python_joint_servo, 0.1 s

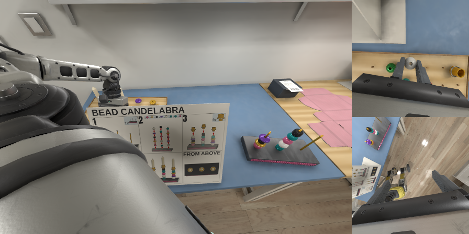R joints -9 137 38 86 -41 110 -154, 345 -313 523, 0 0 -100, 0 -100 0, 110. L joints 81 104 -109 99 -81 84 -154, 172 508 73, -34 -23 -91, -57 82 0, 29. Torso joints 464. Base. Head 44 48. Camera 96 55 516, 48 47 -74, 70 -72 0
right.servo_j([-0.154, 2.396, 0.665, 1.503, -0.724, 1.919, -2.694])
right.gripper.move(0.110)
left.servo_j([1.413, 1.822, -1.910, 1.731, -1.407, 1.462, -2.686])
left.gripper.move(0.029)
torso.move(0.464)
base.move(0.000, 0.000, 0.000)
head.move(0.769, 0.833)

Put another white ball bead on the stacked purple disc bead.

right.servo_j([-0.153, 2.392, 0.663, 1.511, -0.726, 1.914, -2.692])
left.servo_j([1.472, 1.759, -1.882, 1.767, -1.360, 1.514, -2.505])
left.gripper.move(0.020)
torso.move(0.466)
head.move(0.767, 0.832)
